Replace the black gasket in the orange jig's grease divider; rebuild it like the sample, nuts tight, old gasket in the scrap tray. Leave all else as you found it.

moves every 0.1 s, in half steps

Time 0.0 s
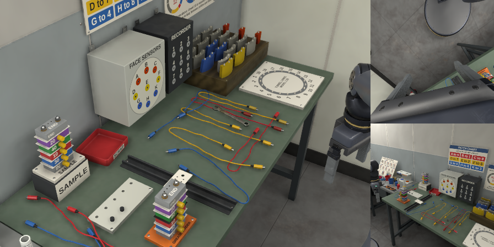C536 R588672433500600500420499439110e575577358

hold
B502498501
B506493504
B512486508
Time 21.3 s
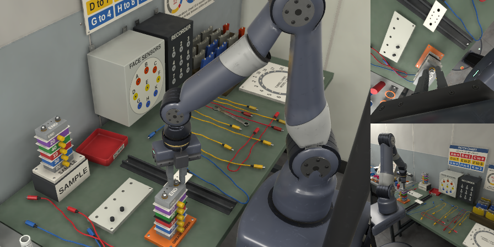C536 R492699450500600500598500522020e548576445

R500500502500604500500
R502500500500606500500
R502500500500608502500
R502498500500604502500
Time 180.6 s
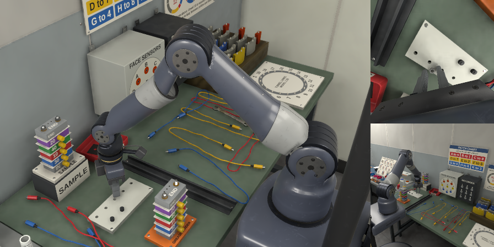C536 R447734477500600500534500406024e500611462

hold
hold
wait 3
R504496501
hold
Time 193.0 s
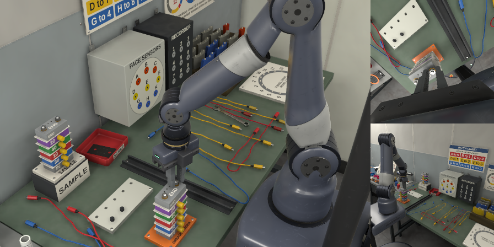C536 R492699450500600500575500566020e548576445

R502500500
hold
R502498500500502500480
hold
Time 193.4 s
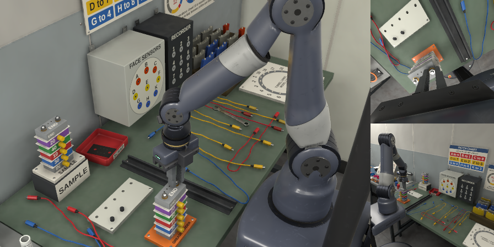C536 R492699450500600500574500567013e548576445

hold
hold
R500500502500524500500
R500500502500566500500
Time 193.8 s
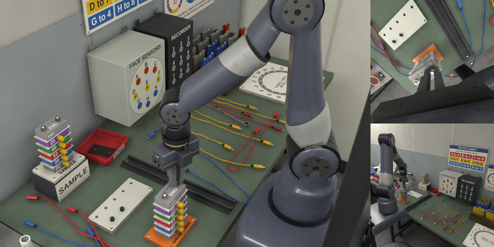C536 R492699450500600500579500562012e548576445

R500500502500596502500
R500500502500604502500
R500500502500608500500
R500500502500608500500
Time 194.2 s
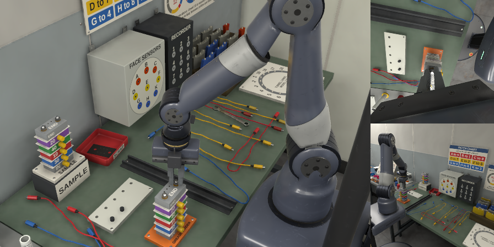C536 R492699450500600500600500491012e548576445

R500500502500606502500
R500500502500606502500
R500500502500606502500
R500500502500606502500
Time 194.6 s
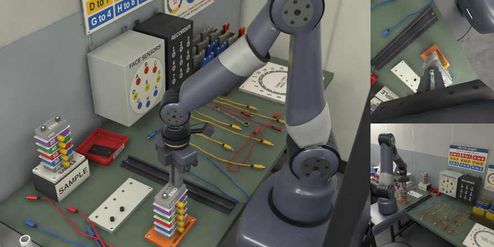C536 R492699450500600500555500416012e548576445

R500500502500606502500
R500500502500608502500
R500500500500606502500
R500500500500606502500
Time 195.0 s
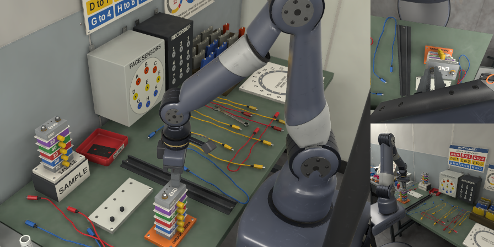C536 R492699450500600500478500403012e548576445

R500500500500608502500
R500500502500608502500
R500500502498606502500
R500500502498606502500
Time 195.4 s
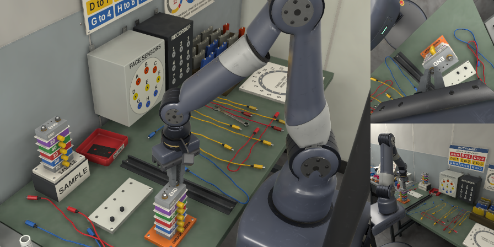C536 R492699450500600500414500449012e547576445

R500500500500606502500
R500500500500606500500
R500500500500608502500
R500500500500606502500
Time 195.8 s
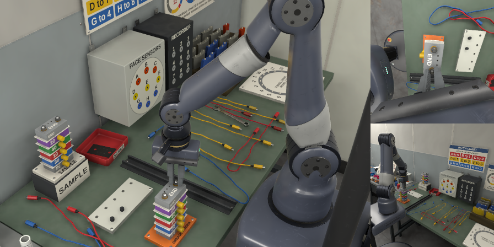C536 R492699450500600500404500527012e547576445

R500500500500604502500
R500500500500606502500
R500500502500608502500
R500500502500608502500
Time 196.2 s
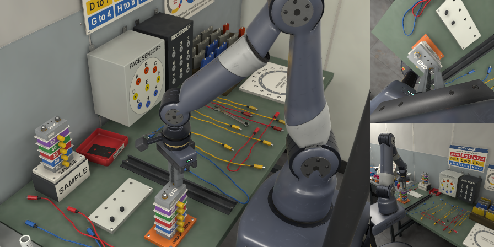C536 R492699450500600500453500588012e547576445

R500500502500584502500
R500500500500538502500
hold
hold
